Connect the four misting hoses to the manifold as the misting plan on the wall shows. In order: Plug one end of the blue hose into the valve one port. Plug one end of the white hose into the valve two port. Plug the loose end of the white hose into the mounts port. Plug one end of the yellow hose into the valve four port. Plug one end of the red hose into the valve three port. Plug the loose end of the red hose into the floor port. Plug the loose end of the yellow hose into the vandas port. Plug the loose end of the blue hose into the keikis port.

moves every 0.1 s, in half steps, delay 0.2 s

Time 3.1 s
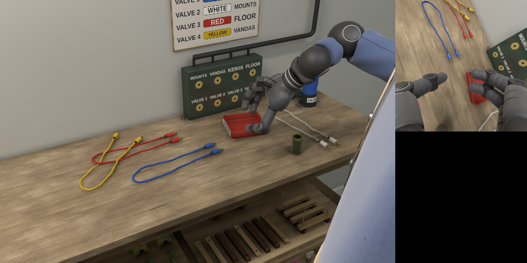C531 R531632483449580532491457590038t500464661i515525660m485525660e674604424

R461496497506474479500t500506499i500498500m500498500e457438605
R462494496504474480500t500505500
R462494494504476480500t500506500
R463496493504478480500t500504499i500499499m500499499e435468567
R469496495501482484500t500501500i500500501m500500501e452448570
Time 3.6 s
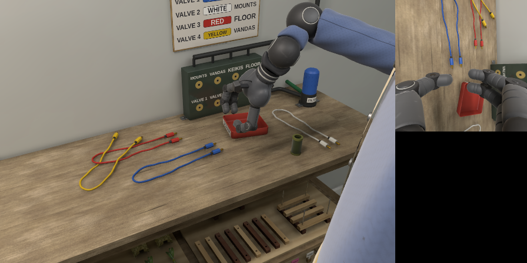C531 R521632482458586528464456582028t500473658i515523660m485523660e659592451

R477496498500488487500t500501499i500498499m500498499e466436568
R480498496498488487500t500500501i500500501m500500501e471434563
R480498496498488487500e469434560
R479498494498488487500e467436556
R479500494498488487500e466438550
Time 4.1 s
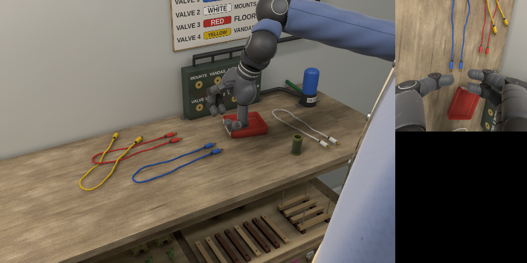C531 R514632482467591524447461575025t500475658i515522660m485522660e647575470

R482502495496490487500e463440547
R486504498496492487500e463440542
R485504496496494487500e461444539
R487504495494494487500e459444535
R489508496493494486500e458446533
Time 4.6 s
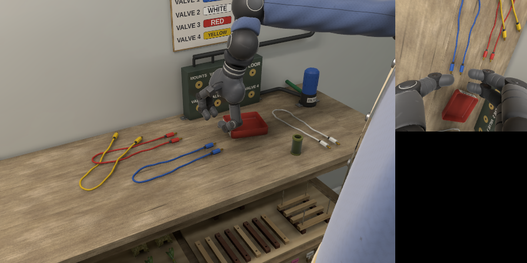C531 R509634482477595519436470571025t500475659i515523660m485523660e634559482

R492512497493496486500e457448530
R493516499492498484500e451448528
R495520498491500482500e443452525
R496524497489504483500e443458521
R499528498490508485500e450468515
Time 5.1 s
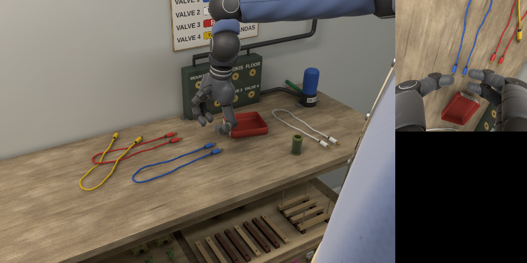C531 R508639481491599512431485570025t500475659i515523660m485523660e620545490

R499528498494510487500e456478510
R501524497497510493500e472482507
R501520497498508496500e487488504
R500514496499506498500e495494503
R498504496500504500500e499492503
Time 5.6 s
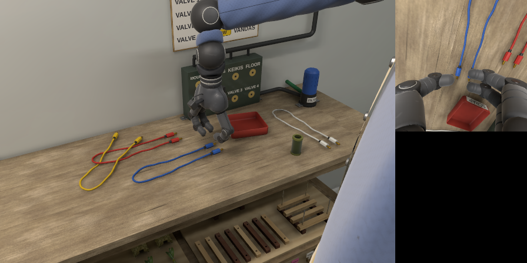C531 R508648482501600507436496577025t500475659i515523660m485523660e610538493

R499500498e499490503
R501500497e497486504
Re499488503
hold
hold
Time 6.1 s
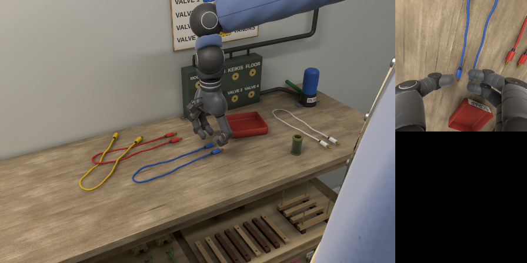C531 R508649482501600507437496578025t500475659i515523660m485523660e608535494

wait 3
R499496494
hold
R500496496
hold
R501496497
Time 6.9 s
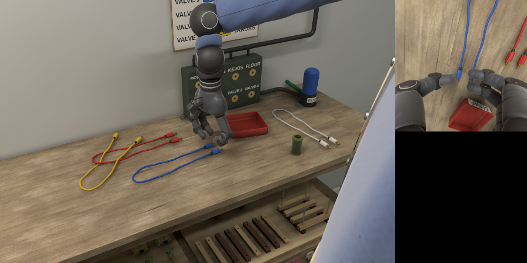C531 R508649481501600507437496578025t500475659i515523660m485523660e608535494

R501498497
R501512497e499492503
R503528496e493490503
R504540498e496502500
R504548498500498500500
R503538496
R503526496t500504500i500496500m500496500
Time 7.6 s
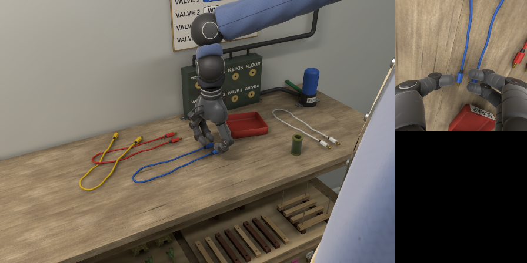C531 R508658481502600506437496577025t500475659i515523660m485523660e606535494

R501514497t500505500i500495500m500495500
R500506496t500505500i500495500m500495500
R500504496t500504500i500495500m500496501
Rt500503500i500495500m500496501
Rt500503500i500495500m500496501
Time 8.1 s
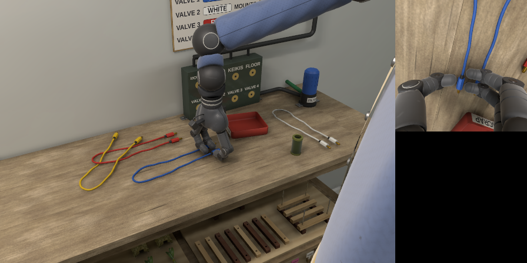C531 R508662481501600507437495577014t500480659i515518660m485516659e606537494

Rt500504500i500495500m500496501
Rt500504500i500495500m500496501
Rt500499500i500495500m500501501
R501500497t500499499i500494499
Ri500494499
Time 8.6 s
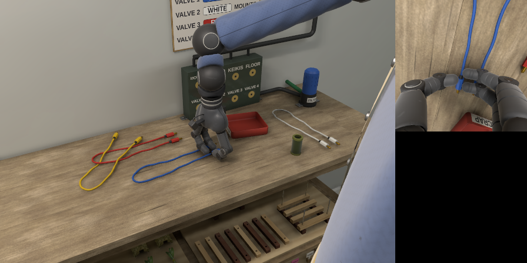C531 R508662481501600507437495577007t500483660i515511661m485513660e606537494

Ri500494499
R502498495t500501500i500498500
Rt500505498i500498498m500498499
Rm500497499
Rt500506498i500497498m500496499
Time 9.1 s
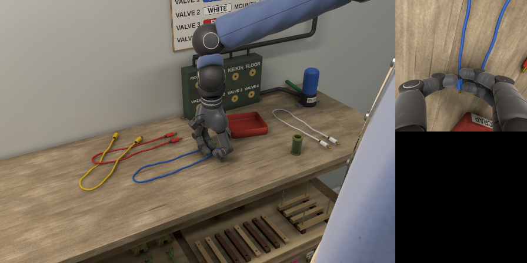C531 R508662481501600507437495577005t500483659i515507661m485514660e606537494

hold
Rt500506497m500496498
R501494497t500506497i500495497m500495498
R501478497500498500500
R501458497500494500500t500507496i500494496m500494497
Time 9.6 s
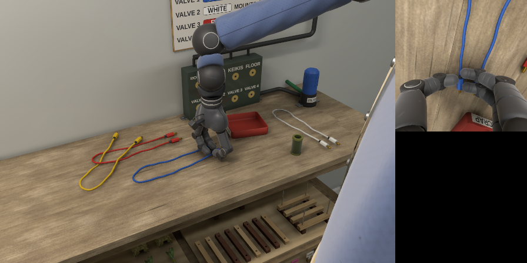C531 R508661481501600507437496577005t500483659i515508661m485513660e606537494

R501434497500488500500t500508496i500493496m500493497e503454510
R500414496502480499500e501428515
R505400496502470499500t500509495e512432512
R512396497501460497500t500510495i500492496m500492496e526446507
R519406498501448497500t500510494e533454504
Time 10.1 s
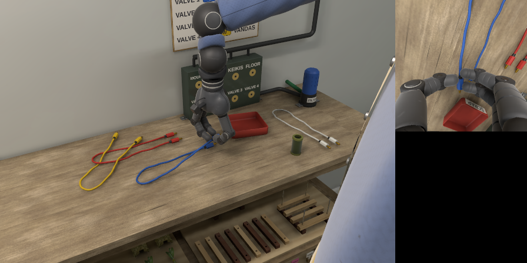C531 R509643481500600508425494566004t500484659i515507661m485513660e609524496

R523424507503438496500t500511494i500491495m500491496e537458502
R522452532505430496500m500490495
R516484561505428496500t500512493i500491494e535474499
R507522588505436496500i500490495e518474500
R497544599505444496500t500513492i500490494m500489494
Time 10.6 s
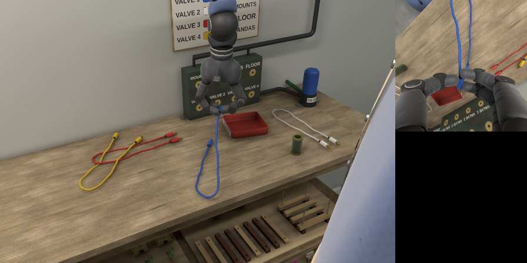C531 R514628491497599510400496505004t500484660i515507661m485513661e619513497

R492552597505454497500
R486552587506464499500t500514492i500489494m500488494
R484550572504472500500
R480546561504478500500
R480544550504484500500i500489493
